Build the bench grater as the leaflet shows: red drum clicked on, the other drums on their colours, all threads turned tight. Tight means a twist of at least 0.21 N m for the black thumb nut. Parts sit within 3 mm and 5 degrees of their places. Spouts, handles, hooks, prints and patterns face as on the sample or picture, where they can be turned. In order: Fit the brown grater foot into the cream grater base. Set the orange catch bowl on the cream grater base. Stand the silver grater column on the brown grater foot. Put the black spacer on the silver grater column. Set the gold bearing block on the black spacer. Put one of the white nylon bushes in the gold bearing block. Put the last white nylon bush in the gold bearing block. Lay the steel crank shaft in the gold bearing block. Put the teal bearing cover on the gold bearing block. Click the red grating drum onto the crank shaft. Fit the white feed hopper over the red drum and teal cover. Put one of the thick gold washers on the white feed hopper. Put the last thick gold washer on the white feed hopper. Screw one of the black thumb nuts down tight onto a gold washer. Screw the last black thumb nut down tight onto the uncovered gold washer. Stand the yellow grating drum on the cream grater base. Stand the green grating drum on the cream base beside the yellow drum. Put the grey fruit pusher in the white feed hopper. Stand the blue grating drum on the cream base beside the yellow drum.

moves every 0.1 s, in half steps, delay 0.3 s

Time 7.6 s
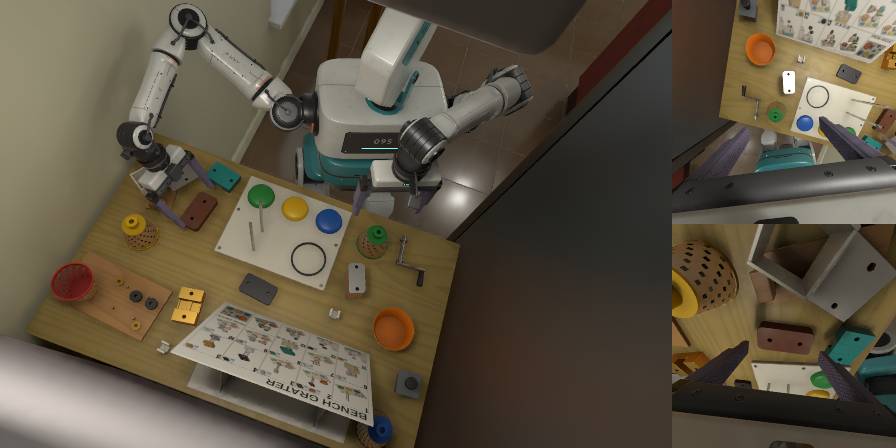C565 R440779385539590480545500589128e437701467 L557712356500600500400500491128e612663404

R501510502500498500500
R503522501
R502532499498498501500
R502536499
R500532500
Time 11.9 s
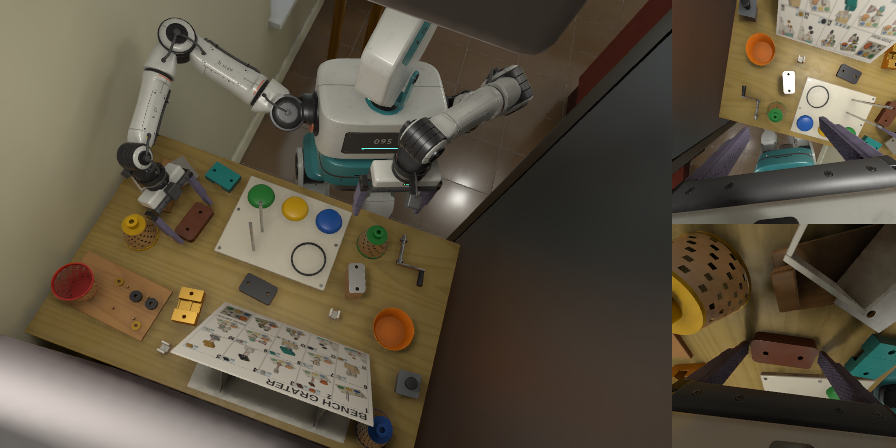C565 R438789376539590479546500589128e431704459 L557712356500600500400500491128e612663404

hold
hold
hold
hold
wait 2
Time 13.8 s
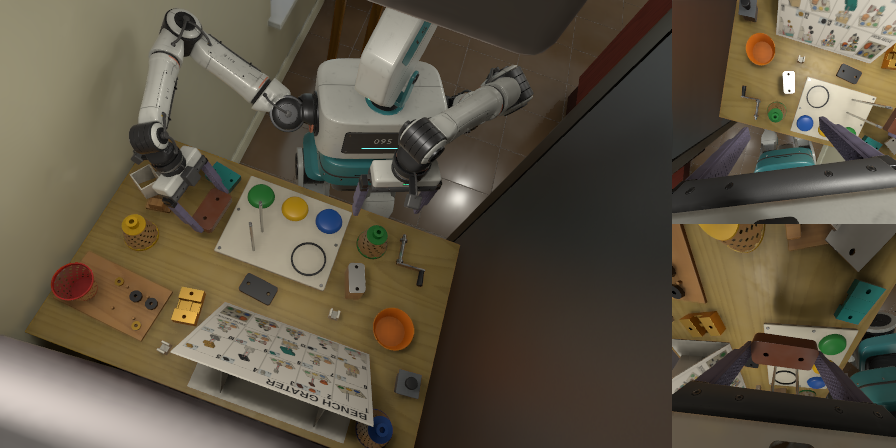C565 R456757372539590482541500591112e434698460 L557712356500600500400500491128e612663404

R569436481499494498500e503472465
R572454482499494498500e505474463
R564476485499494498500e504482469
R551496486499494498500e501488476
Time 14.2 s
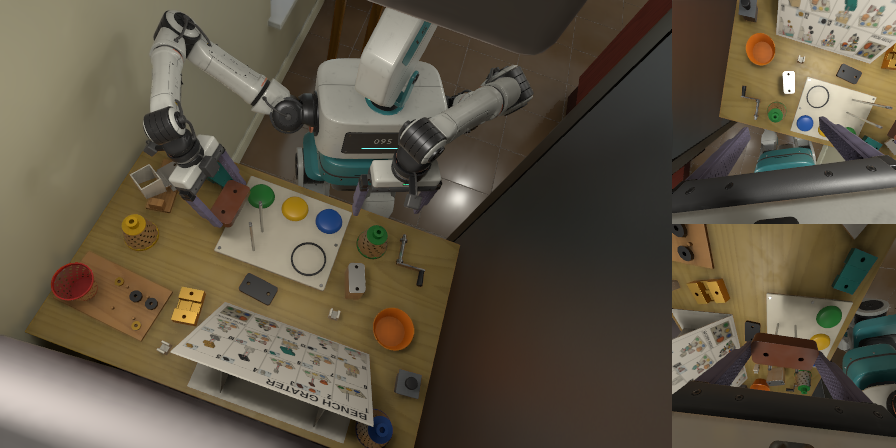C565 R469739368540590484537500593112e434694453 L557712356500600500400500491128e612663404

R532506491e498496487
R514510496e498502497
R503508498499500498500e498504501
R499504498
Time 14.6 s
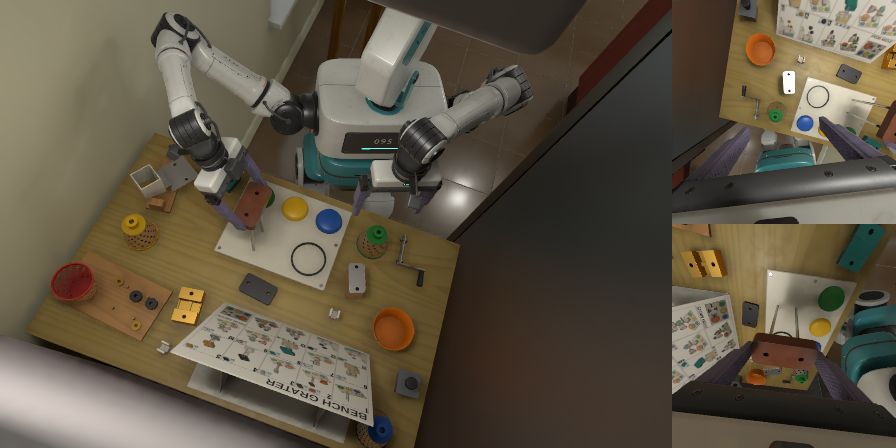C565 R482736365540590486533500595112e435689446 L557712356500600500400500491128e612663404

hold
hold
hold
R500500500
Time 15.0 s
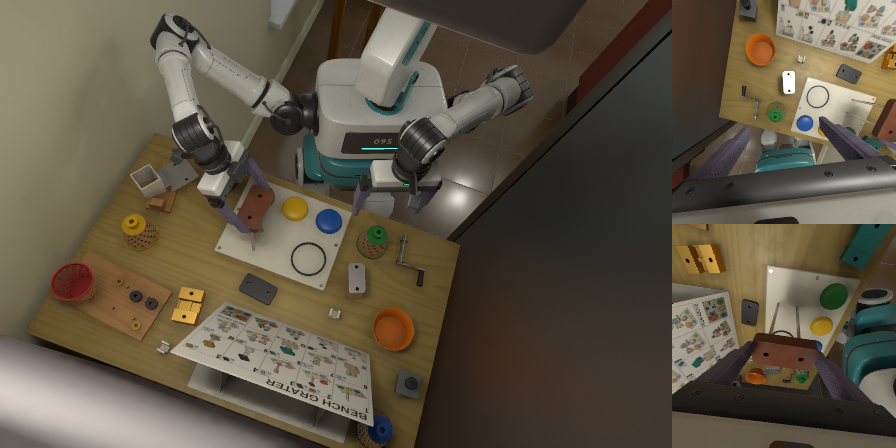C565 R483738365541590486533500595112e434689445 L557712356500600500400500491128e612663404

R502502499
R502506499
R500508500
R499508498
R500508500
R500508500
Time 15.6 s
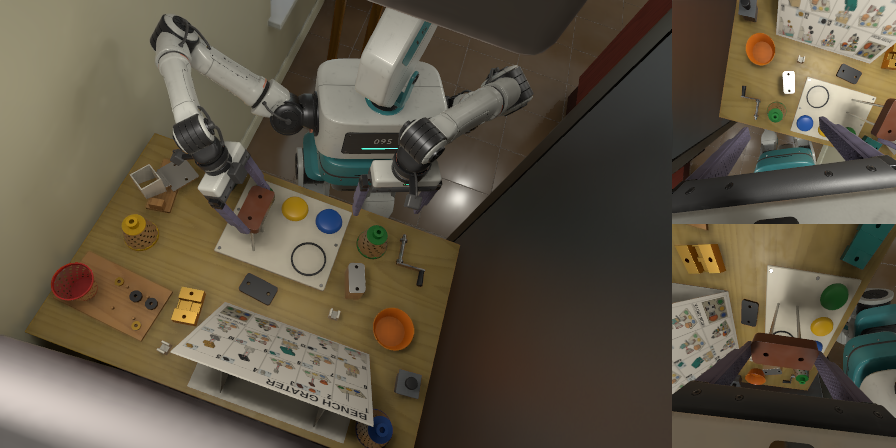C565 R483738364541590486533500595112e434690445 L557712356500600500400500491128e612663404

R500508500
R500510500
R500510500
R500508500
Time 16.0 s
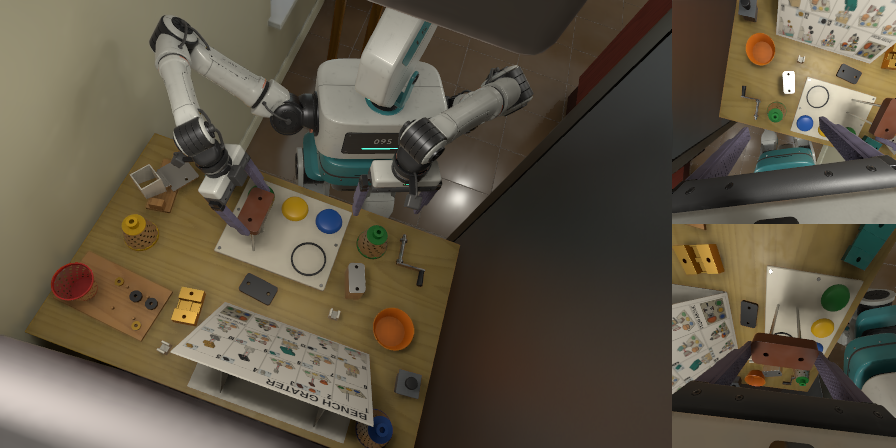C565 R483741364541590485533500595112e434691445 L557712356500600500400500491128e612663404

R500508500
R500508500
R500506500
hold
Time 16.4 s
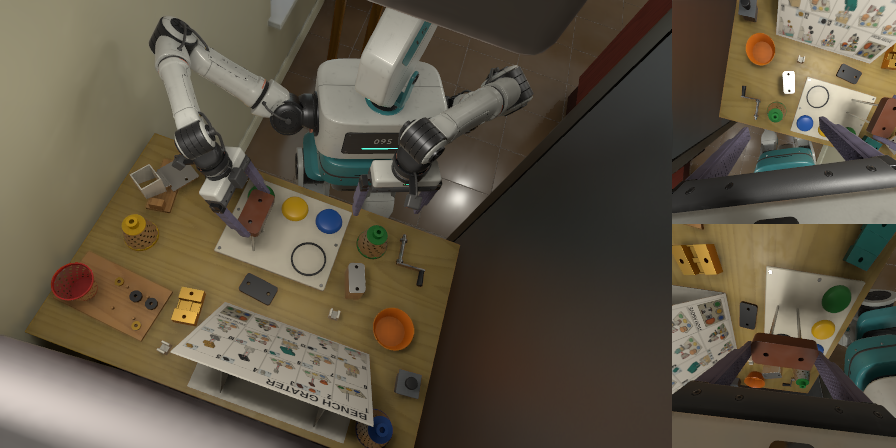C565 R483743364541590486533500595112e433691445 L557712356500600500400500491128e612663404

R501500502
hold
hold
hold
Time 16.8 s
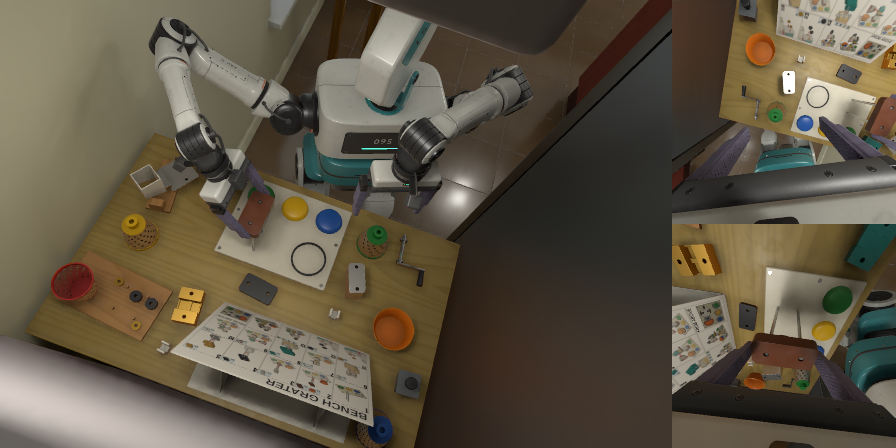C565 R483745364541590486533500595112e433692445 L557712356500600500400500491128e612663404

R500506500
R500516500
R500532500
R500544500
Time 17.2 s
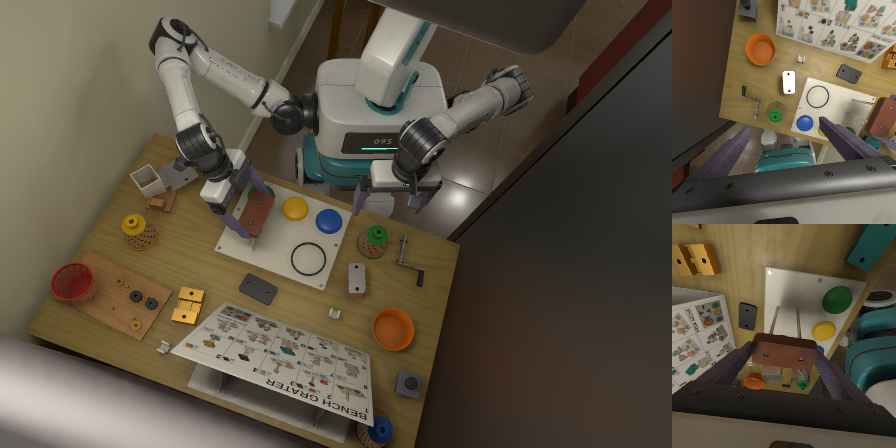C565 R483745364541590485533500595112e433692445 L557712356500600500400500491128e612663404

R498552501
R498554501e497506499
R500554500e498502497
R501554502
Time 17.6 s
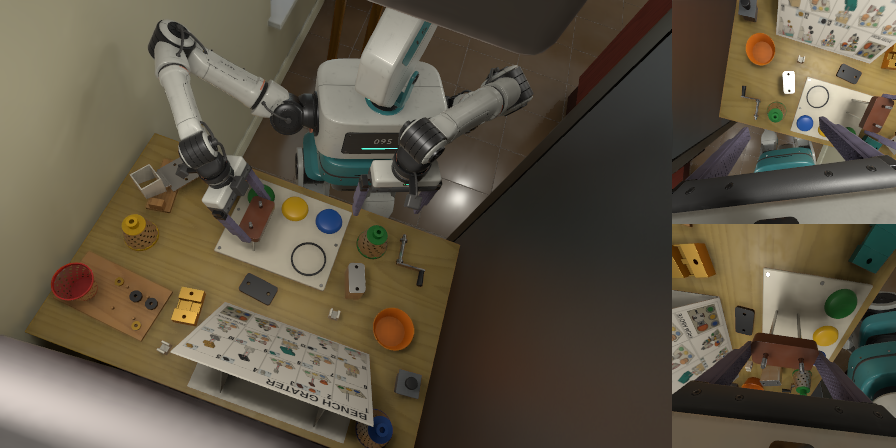C565 R483753364541590486533500595112e432694445 L557712356500600500400500491128e612663404

R498554501
R498554501
R500554500
R500554500
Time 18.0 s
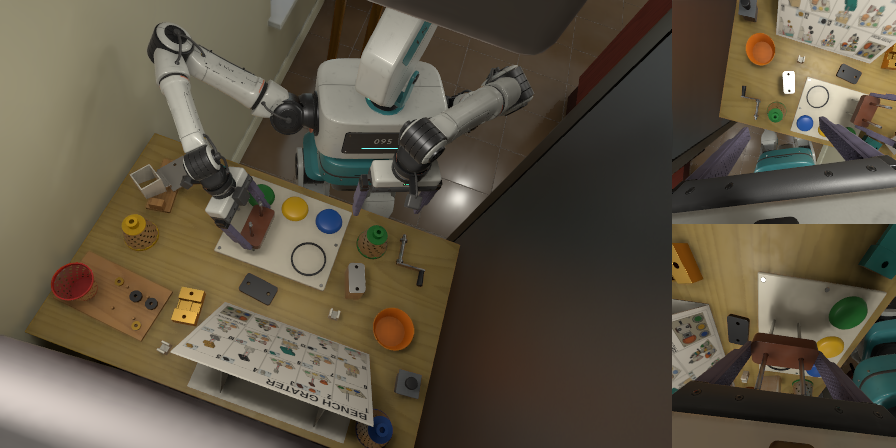C565 R483766364541590486533500595112e431695444 L557712356500600500400500491128e612663404

R500552500
R501548502
R499536503
R498524501
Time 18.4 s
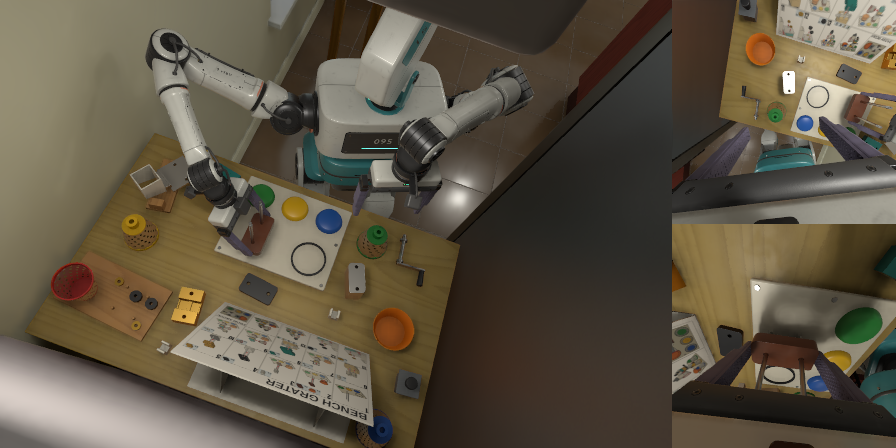C565 R483778364541590486533500595112e429697442 L557712356500600500400500491128e612663404

R500514500
R500506500
R500500500
hold
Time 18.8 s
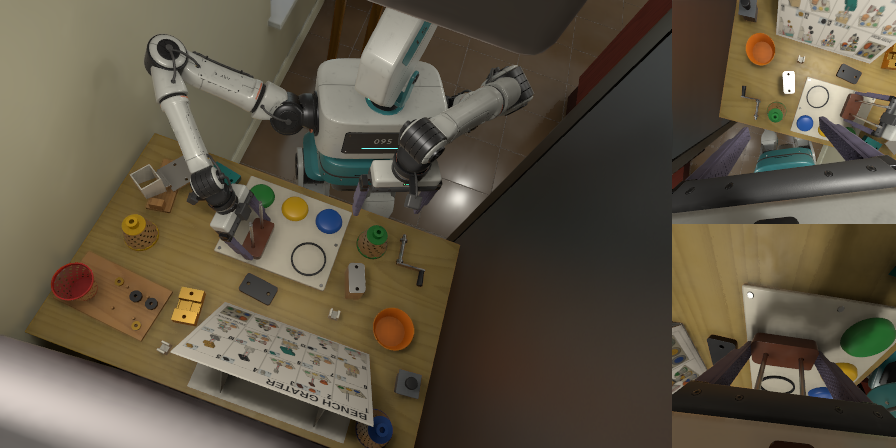C565 R483786364541590485533500595112e428699439 L557712356500600500400500491128e612663404

hold
R500502500500500500510
R500502500500500500509
hold
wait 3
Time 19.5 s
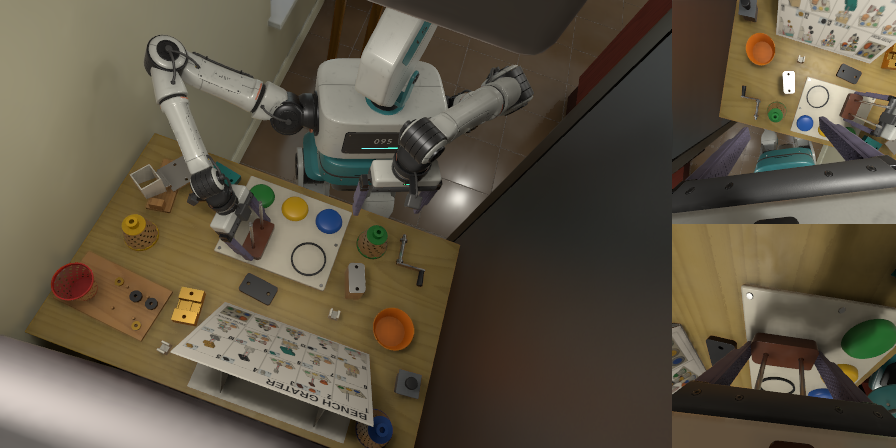C565 R483786364541590485533500595121e428699439 L557712356500600500400500491128e612663404

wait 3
Re490526507
Re484546508
Re484548508
Re487544506
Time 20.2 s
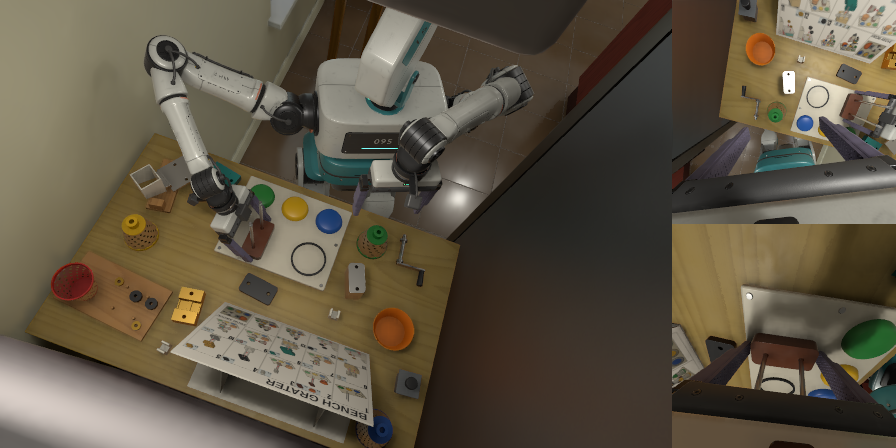C565 R483787364541590485533500595121e428699439 L557712356500600500400500491128e612663404

Re491538504
Re491540504
Re492536503
Re494532502
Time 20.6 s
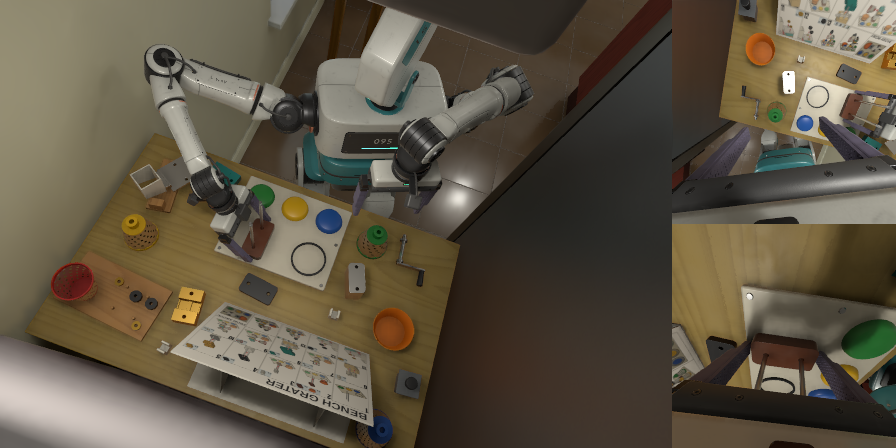C565 R483787364541590485533500595121e425709441 L557712356500600500400500491128e612663404

Re496530501
Re496532501
Re496532501
hold
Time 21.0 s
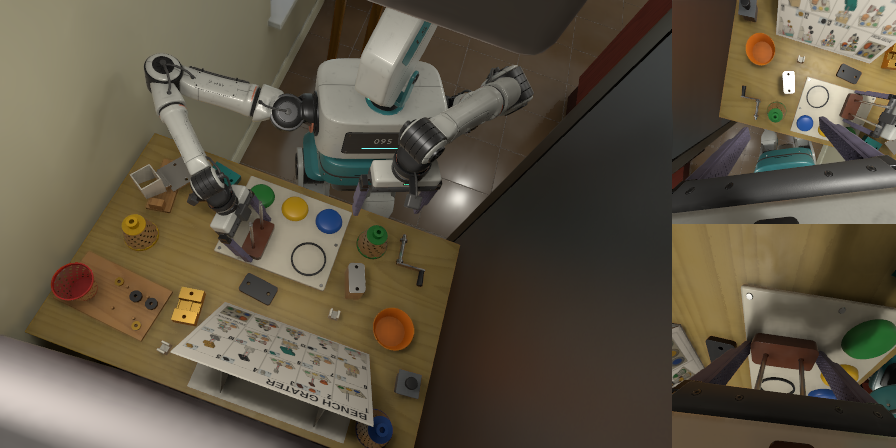C565 R483787364541590485533500595121e423717441 L557712356500600500400500491128e612663404

hold
hold
hold
R500494500 L507498503500494500500
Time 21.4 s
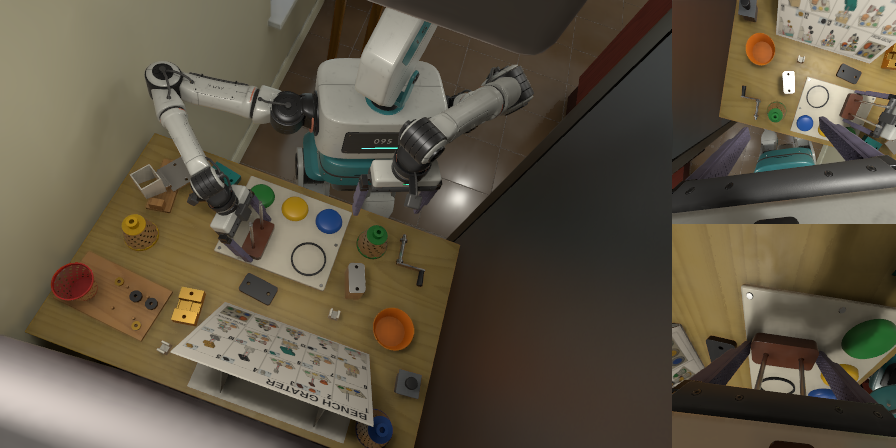C565 R483786364541590485533501595121e422723442 L557712356500600500400500491128e612662404

R500488500 L519494507500488500500
R500474500e498512501 L535490513500480500500
R500458500e499510498 L546486520500470500500e543488522
R500440500 L561480527500462500500e560490523
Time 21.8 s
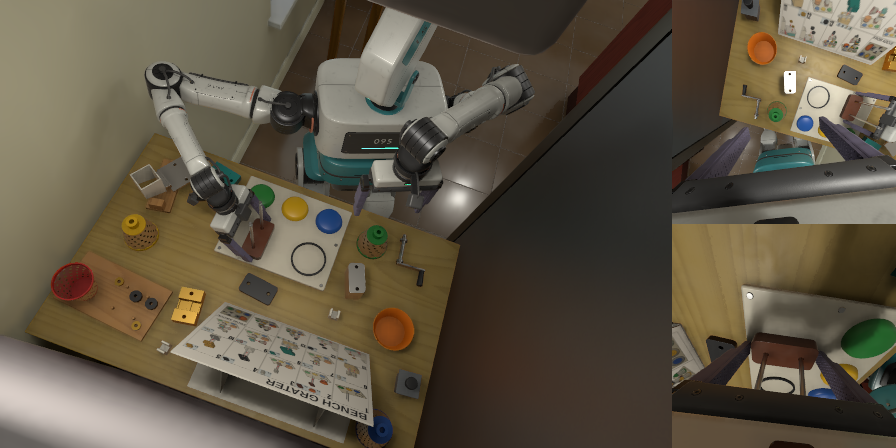C565 R483786364541590486533500595121e422723442 L558712357500600500401500488128e612662405

R502422499 L571478528500456500500e571496521
R502408499 L567480526500460500500
R500400500 L553484523502466499500e546498520
R500398500 L536488515502476499500e534502509
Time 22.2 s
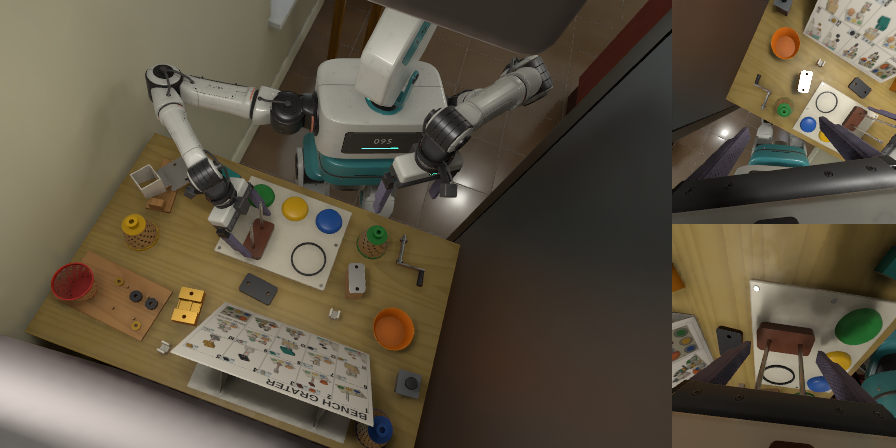C565 R483775364541590485533501594121e422724441 L569708362500600500407500464128e622660409

R502402499 L523494509502486499500e523504502
R502412499500498500500 L510498505
R504422495500496500500
R516440487498492504500 L500500500500500500500
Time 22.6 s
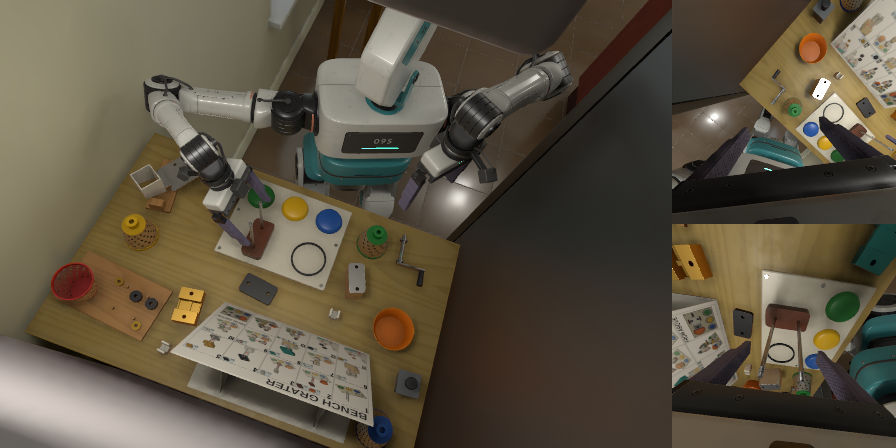C565 R483753364541590485533501594121e421726434 L580705366500600500417500444128e633659413

R532458479494486506507
R552480466490478511500
R568498454487472516500
R578514447483468518500e544492400
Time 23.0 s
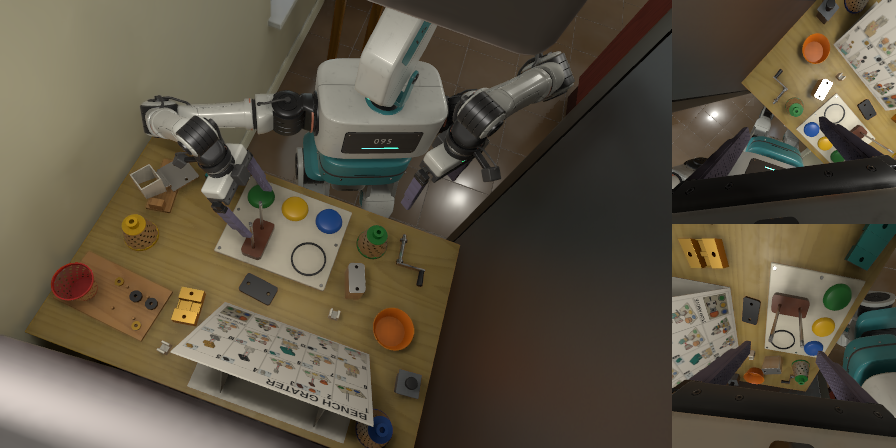C565 R486737363540590485528503596121e423727418 L580705366500600500418500442128e635660413

R582524447483464518500e547484415
R582528447486464519500e547476426
R583530444486464519500e554474429
R583530444486462519500e560468435
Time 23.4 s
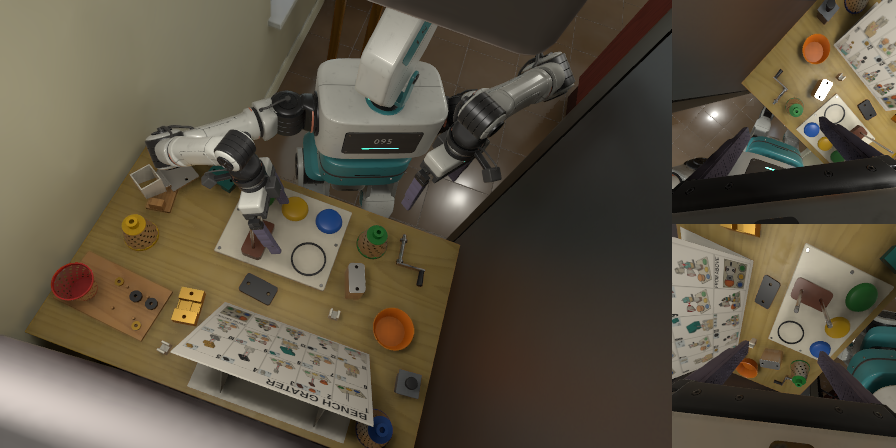C565 R501737352532593484505515599128e430725395 L581705366500600500418500442128e635660413

R583530444487462520500e567468437
R583530444487462520500
R583530444489462519500
R583530444490462518500e583484448
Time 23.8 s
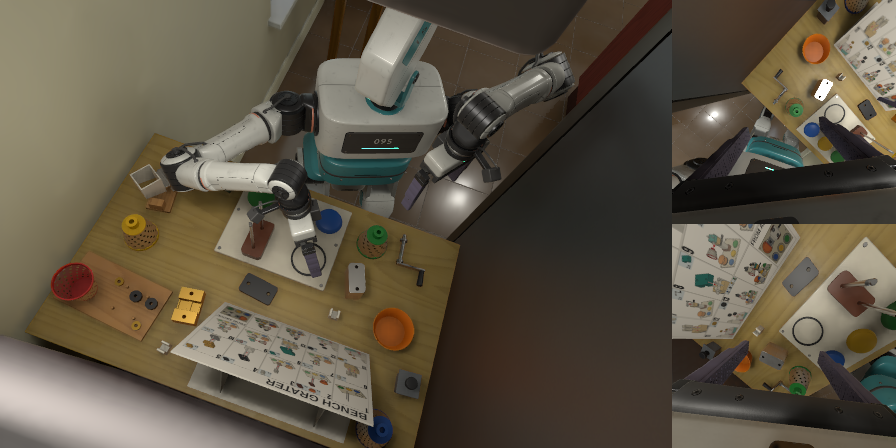C565 R519744340522596483474523594128e443719379 L581705366500600500418500443128e635660413

R583530441491462520500e585472459
R583530441491462520500e593476463 L500500500
R582530442491462520500
R582528442493462519500
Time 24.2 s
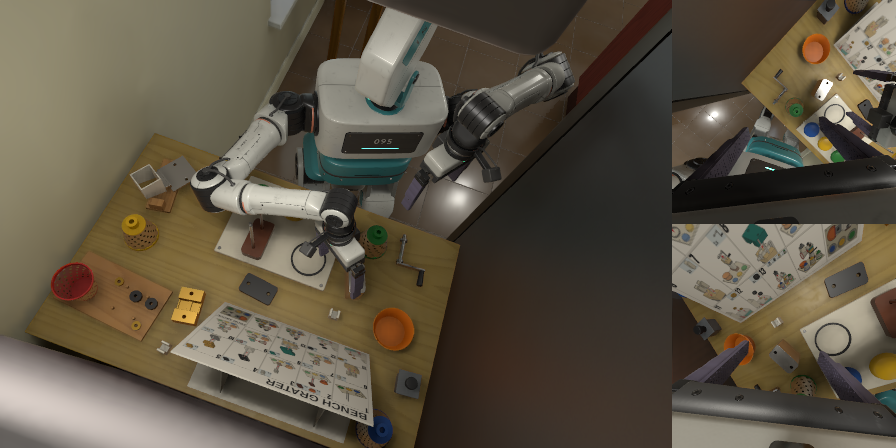C565 R538750328512597481445522580128e462715365 L580705366500600500418500443128e635660413

R582528442494462520500
R582530442495462522500
R578532444496464519500
R567538452496470517500
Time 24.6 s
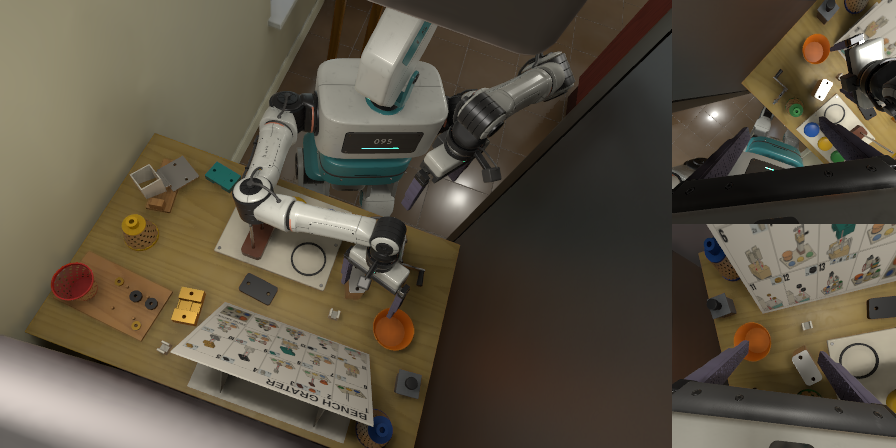C565 R556756316502598479421514560128e484711358 L580705366500600500418500443128e635660413

R550546463496476512500
R530550476497484507500
R515550486499492503500
R505538492
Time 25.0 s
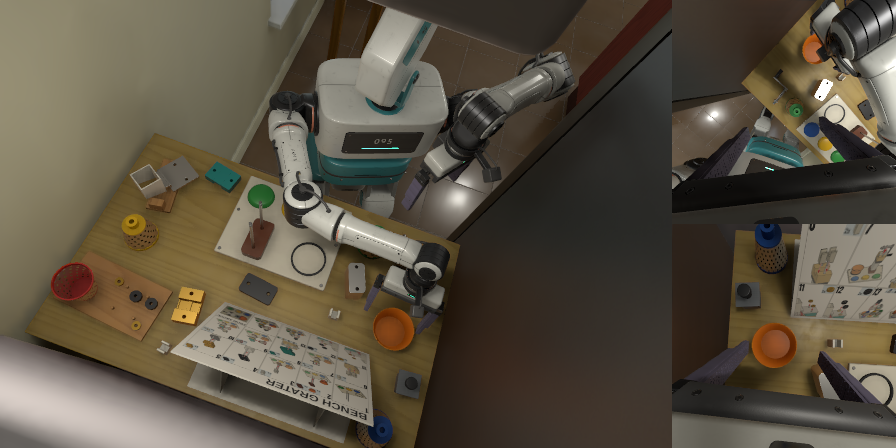C565 R572764305492597477407502538128e510712357 L581705366500600500418500443128e635660413

R501526497
R499512498
hold
hold
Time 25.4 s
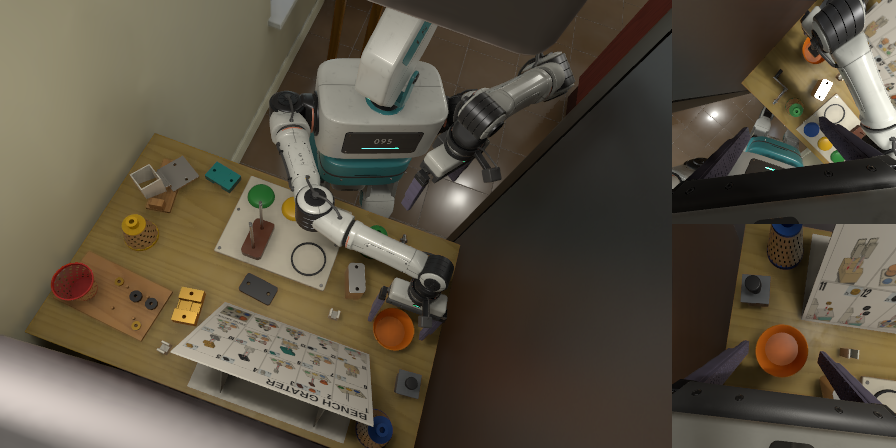C565 R575773303491597476405500532128e517717357 L581705366500600500418500443128e635660413

hold
R500504500
R501508497
R499514496
R501520497497500499500
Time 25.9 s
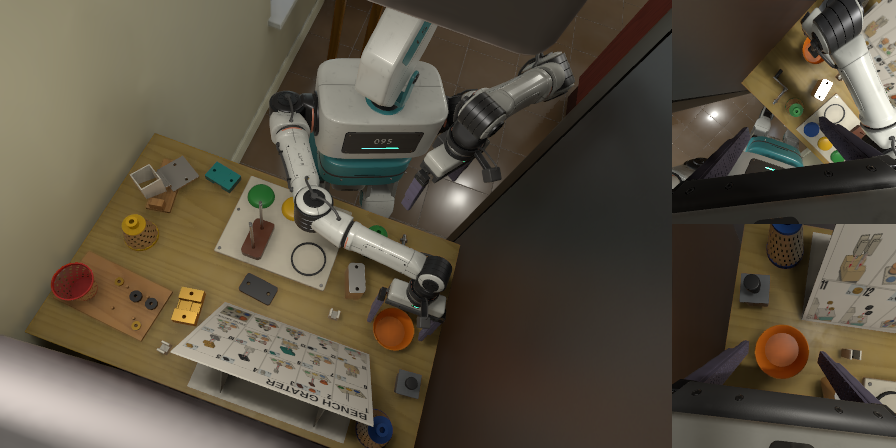C565 R575774303492597476405500532128e516717357 L581705366500600500418500443128e635660413

R501528497
R501534497
R500534500
R500528500
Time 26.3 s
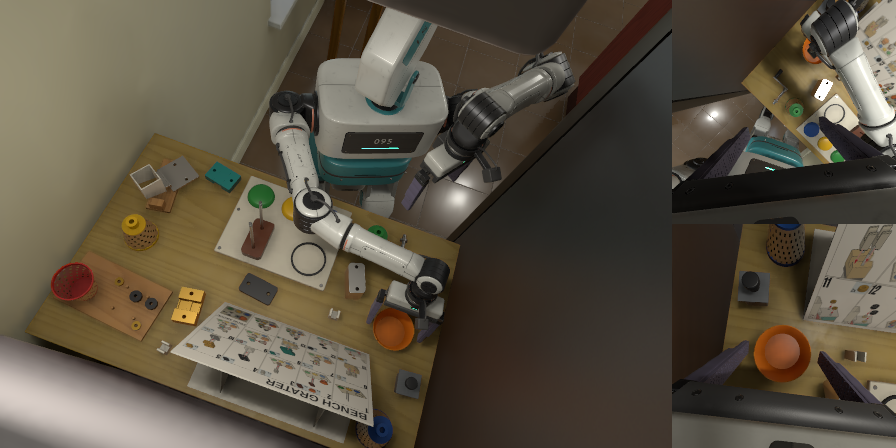C565 R575778302492596475405501533128e516719357 L581705366500600500418500443128e635660413

R500516500
R500508500
hold
R500502500
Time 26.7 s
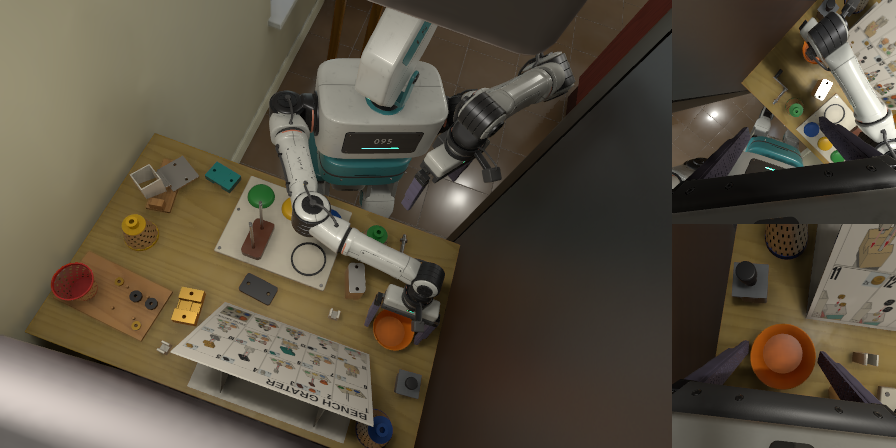C565 R575785302492596475405501533128e515722356 L581705366500600500418500443128e635660413

R500500500500500500480
hold
hold
hold
hold
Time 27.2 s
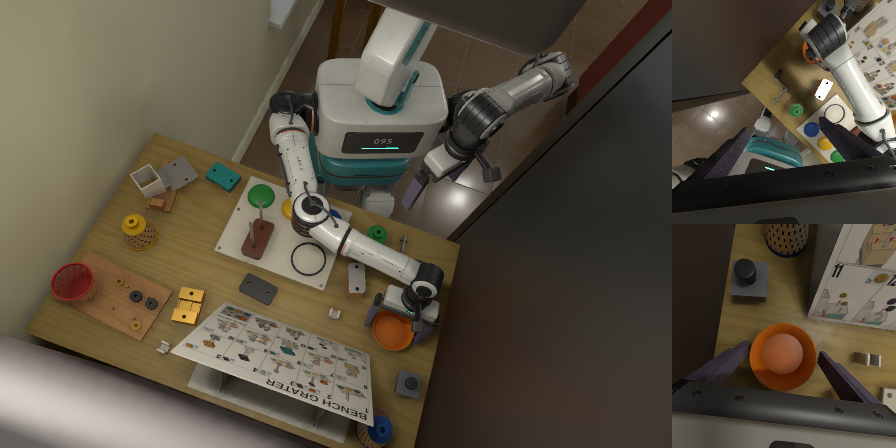C565 R575786302492596475405501533128e515723356 L581705366500600500418500443128e635660413

hold
R498490501
R496474505
R489452509
R483434514
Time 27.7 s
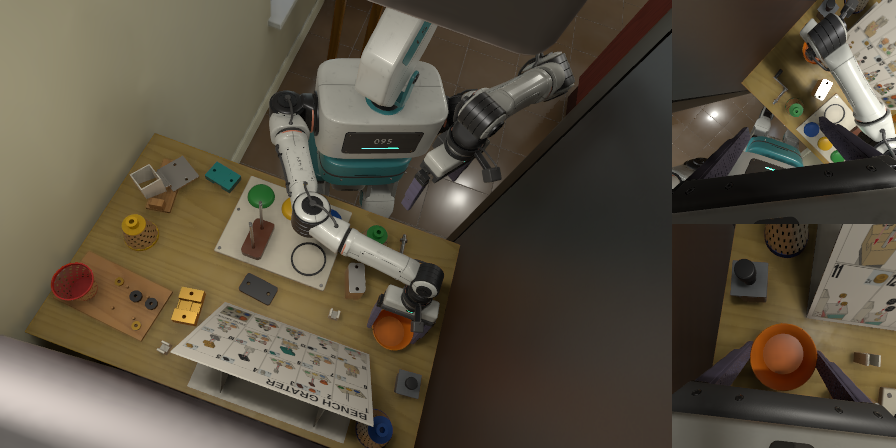C565 R575785302492596475405501533111e515723356 L581705366500600500418500443128e635660413

R472426523
R464428533
R450444544
R438464552503500501500
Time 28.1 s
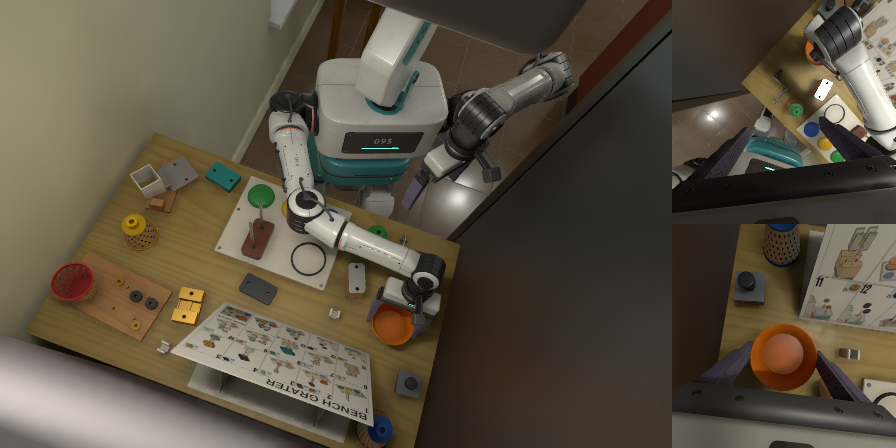C565 R572774304492596474405501532111e512718356 L581705366500600500418500443128e635660413

R429484560
R424496566
R422500570e410492516
R422500570e414482525
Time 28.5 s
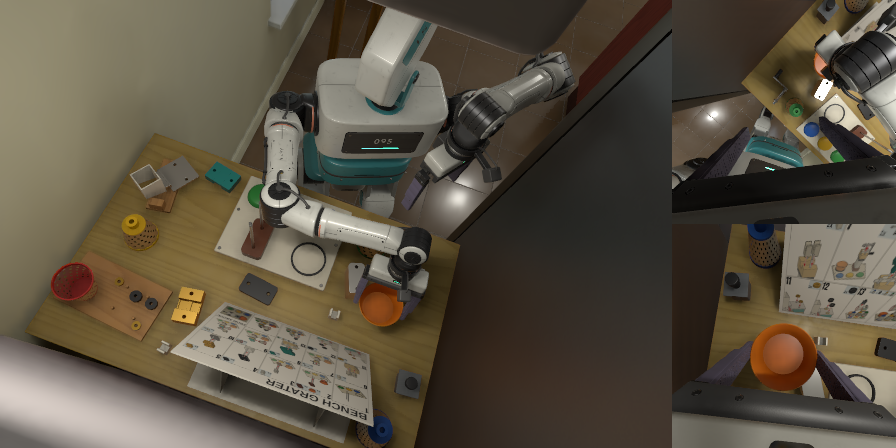C565 R561763314492596474405501532111e498711356 L581705366500600500418500443128e635660413

R422502570e416488529
R422504570e420498531
R422510567504502502500
R427518564
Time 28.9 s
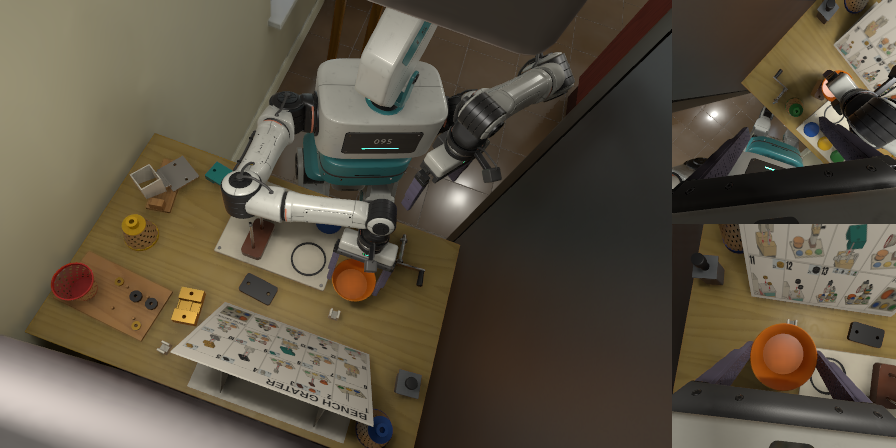C565 R544763329492596474405501532111e478709360 L581705366500600500418500443128e635660413

R435532557
R443546549
R457552537503500501500
R473548525
